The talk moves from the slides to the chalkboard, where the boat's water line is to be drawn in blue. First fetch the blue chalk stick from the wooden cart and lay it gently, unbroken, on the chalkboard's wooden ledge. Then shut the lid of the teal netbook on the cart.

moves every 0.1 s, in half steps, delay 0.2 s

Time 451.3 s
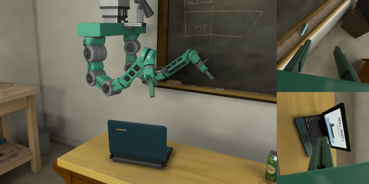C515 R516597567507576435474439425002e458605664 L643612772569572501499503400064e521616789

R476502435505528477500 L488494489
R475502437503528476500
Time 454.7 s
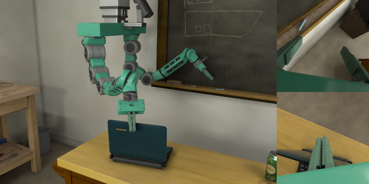C515 R494618511508579439401500487002e454595633 L639610768569572501501500400104e519617788

hold
hold
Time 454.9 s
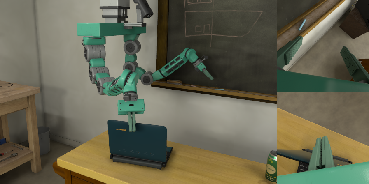C515 R494618511508579439401500487002e454595633 L639610768569572501501500400104e519617788

hold
R503498510
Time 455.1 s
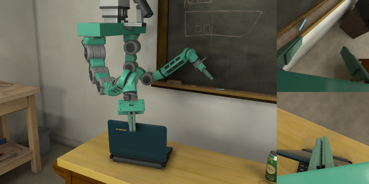C515 R494618511508579439401500487002e454595633 L639610768569572501501500400104e519617788

R507496522
R515494542
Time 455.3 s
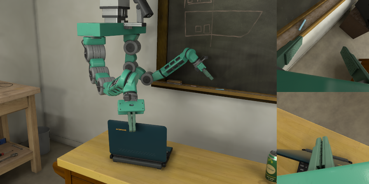C515 R494618511508579439401500487002e454595633 L639610768569572501501500400104e519617788

R520494558499500498500
R525496574497500500500
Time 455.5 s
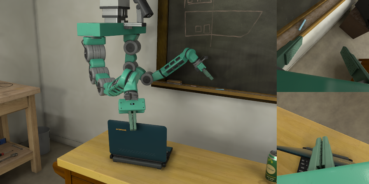C515 R495617514508579439401500487002e454597634 L639610768569572501501500400104e519617788

R526502586497500500500
R527512588496500498500
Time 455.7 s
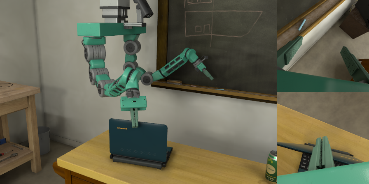C515 R497616520509578438401500486002e454600638 L639610768569572501501500400104e519617788

R526520586494500499500
R528532585496500501500
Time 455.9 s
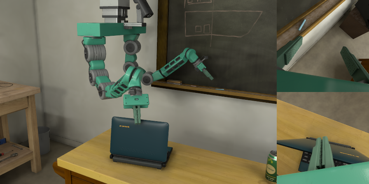C515 R500616530509577437401500486002e454605644 L639610768569572501501500400104e519617788

R527540580494500499500
R523552573494500499500
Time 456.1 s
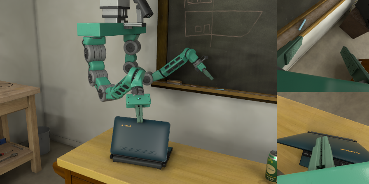C515 R502618536509576435401500486002e453611651 L639610768569572501501500400104e519616788

R523560568494500499500
R518568559494500499500
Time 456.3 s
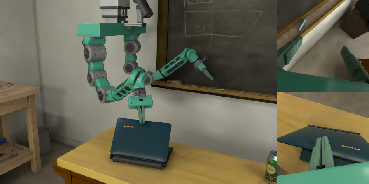C515 R505623547509574433401500486002e452615659 L639610768569572501501500400104e519616788

R518572552494500499500
R513572540
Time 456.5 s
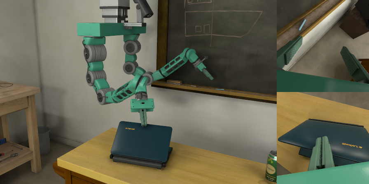C515 R507628552509573432401500486002e450620665 L639610768569572501501500400104e519616788

R510566530496498501500
R505558519494500499500
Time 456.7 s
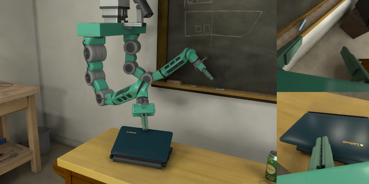C515 R509638559510571430401500487002e447623671 L639610768569572501501500400104e519616788

R504550515496500498500
R503536508
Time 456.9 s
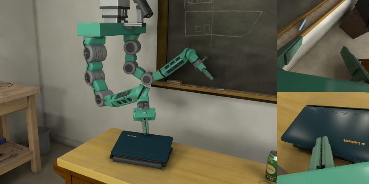C515 R510644562510570429401500486002e445626675 L639610768569572501501500400104e519616788

R502528506497500500500
R501520504
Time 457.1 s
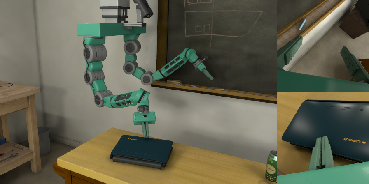C515 R511649563510569428401500486002e443627677 L639610768569572501501500400104e519617788

R500514503
R500508500
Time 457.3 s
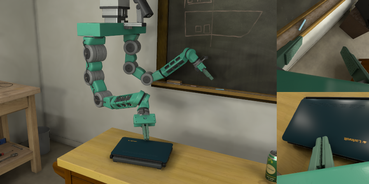C515 R511652564510568427401500486002e443628678 L639610768569572501501500400104e519617788

R499508498
hold
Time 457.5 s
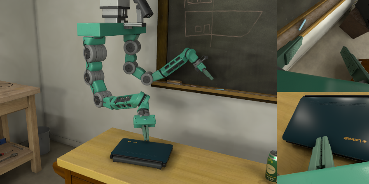C515 R511653564510568427401500487002e442628679 L639610768569572501501500400104e519617788

R500504500
hold
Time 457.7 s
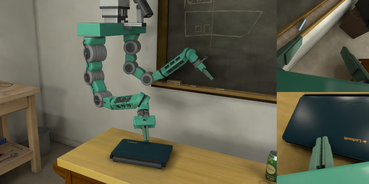C515 R511654564510568427401500486002e442628679 L639610768569572501501500400104e519617788

hold
R500502500
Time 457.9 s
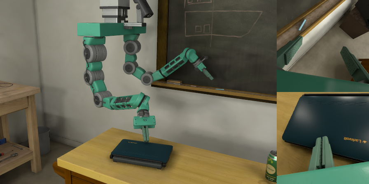C515 R511654564510568427401500486002e442628679 L639610768569572501501500400104e519617788

R500504500
hold
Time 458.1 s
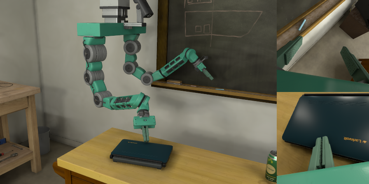C515 R511654564510568427401500486002e442628679 L639610768569572501501500400104e519617788

R500506500
R500508500
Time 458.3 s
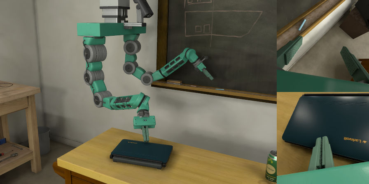C515 R511654564510568427401500486002e442628679 L639610768569572501501500400104e519617788

hold
hold
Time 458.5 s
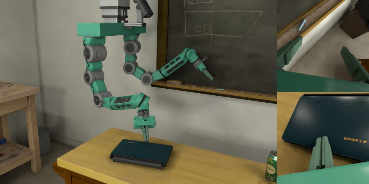C515 R511654564510568427401500486002e442628679 L639610768569572501501500400104e519617788

R501498502
R501482504500500500540
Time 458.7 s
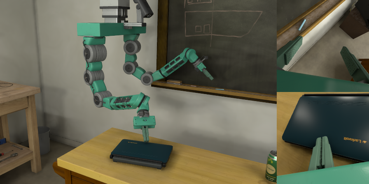C515 R511654564510568427401500486001e442629679 L639610768569572501501500400104e519617788

R501450507500500500540
R499422508500500500540
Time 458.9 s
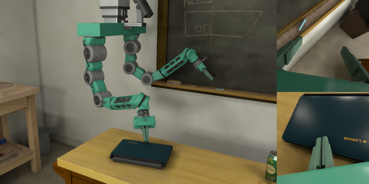C515 R511654564510568427401500487002e442629679 L639610768569572501501500400104e519617788

R499404518500500500540
R496398531500500500540
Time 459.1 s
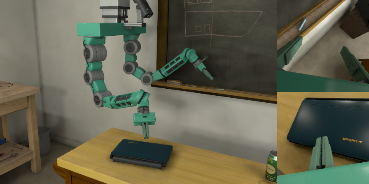C515 R511647565510568427401500486002e442628679 L639610769569572501501500400104e519617788

R493402540501500502540
R493412543501500502540
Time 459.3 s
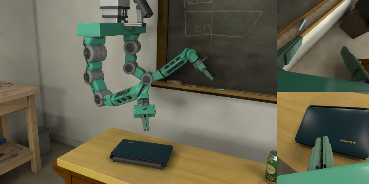C515 R510637567510568427401500486007e443627678 L639610768569572501501500400104e519617788

R495426542500500500540
R494446535502500499540
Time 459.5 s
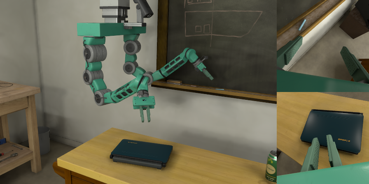C515 R510626572510568427401500486024e444625678 L639610768569572501501500400104e519617788

R496462524501500502540
R498478514501500502540
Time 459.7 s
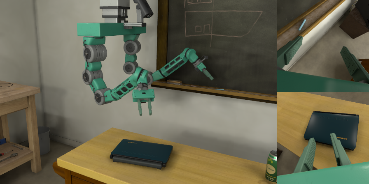C515 R509619576511568427401500486042e444624679 L639610768569572501501500400104e519617788

R499490506500500500540
R498498501500500500539
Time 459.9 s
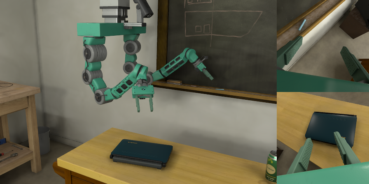C515 R509616578510568427401500486060e444623679 L639610768569572501501500400104e519617788

R500500500
hold
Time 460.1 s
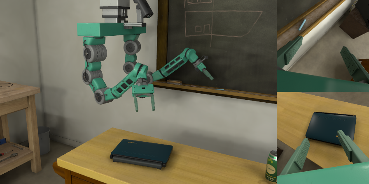C515 R509615579511568427401500486078e444623679 L639610768569572501501500400104e519617788

hold
hold
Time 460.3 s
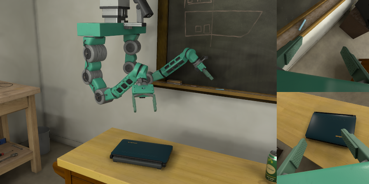C515 R509615579510568427401500486096e444623679 L639610768569572501501500400104e519617788

hold
hold
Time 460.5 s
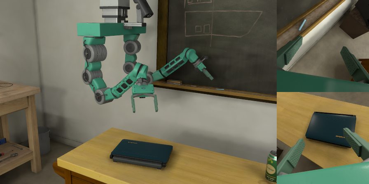C515 R509615579510568427401500486104e444623679 L639610768569572501501500400104e519617788

hold
hold
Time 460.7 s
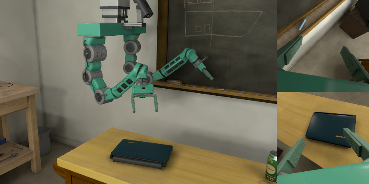C515 R509615579510568427401500486104e444623679 L639610768569572501501500400104e519617788

hold
hold
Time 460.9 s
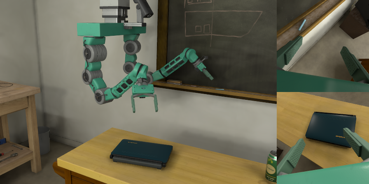C515 R509615579510568427401500486104e444623679 L639610768569572501501500400104e519617788

hold
hold
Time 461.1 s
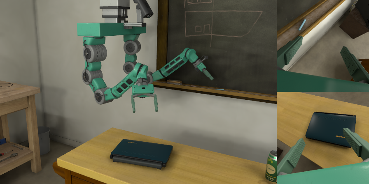C515 R509615579510568427401500486104e444623679 L639610768569572501501500400104e519617788

hold
hold
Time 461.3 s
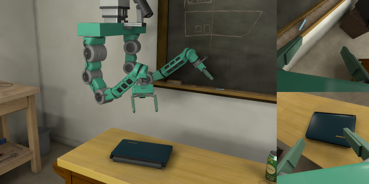C515 R509615579510568427401500486104e444623679 L639610768569572501501500400104e519617788

hold
hold
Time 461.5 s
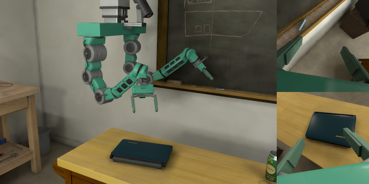C515 R509615579510568427401500486104e444623679 L639610768569572501501500400104e519617788

hold
hold
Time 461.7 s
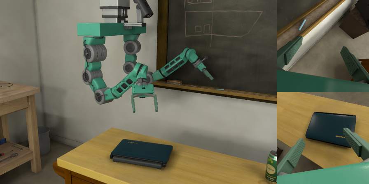C515 R509615579510568427401500486104e444623679 L639610768569572501501500400104e519617788

done
